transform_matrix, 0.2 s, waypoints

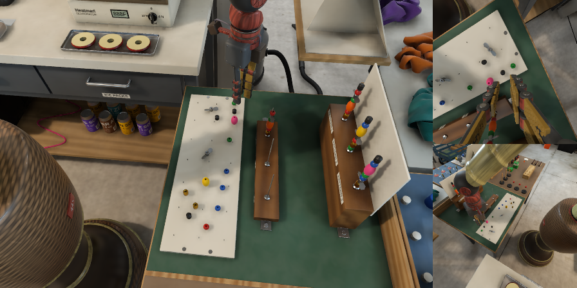R 664 188 80, 0 -1 -100, 67 75 -1, 22. Camera 514 -365 665, 9 57 -82, 99 -16 -1
matrix: -0.746 0.665 0.002 0.664 0.665 0.746 -0.010 0.188 -0.009 -0.006 -1.000 0.080; gripper: 0.022

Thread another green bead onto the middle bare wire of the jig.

matrix: -0.640 0.769 0.000 0.659 0.769 0.640 0.000 0.213 0.000 0.000 -1.000 0.067
